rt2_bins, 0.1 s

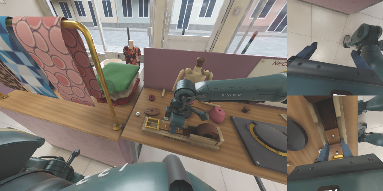R 380 -45 822, 0 -1 -100, -100 1 0, 38. L 105 340 607, -1 0 -100, -1 -100 0, 110. Base. Camera 111 22 1221, 73 19 -65, 26 -97 0

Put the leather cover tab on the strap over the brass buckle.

0 128 128 128 128 128 128 134 128 128 128 128 128 128 0 128 128 128
